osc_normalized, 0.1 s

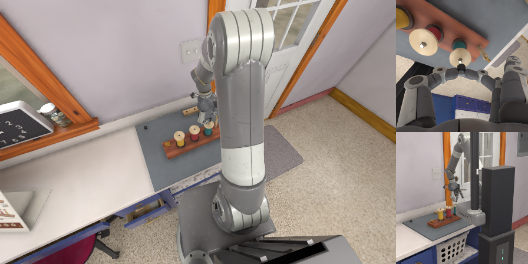R 534 -69 975, -10 -15 -98, 60 -80 6, 13, tips 0 -20 158, 30 105 172, 0 16 161, -30 95 176. Base. Head -15 56. Camera 9 139 1661, 55 -14 -82, -25 -97 0

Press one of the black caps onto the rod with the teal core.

[0.001, 0.004, -0.020, 0.009, 0.005, -0.001, 1.00, 0.000, 0.000, 0.000, 0.000, 0.000, 0.000, 0.000, 0.000, 0.000, 0.000, 0.000, 0.000, 0.000, 0.000, 0.000, 0.000, 0.000]
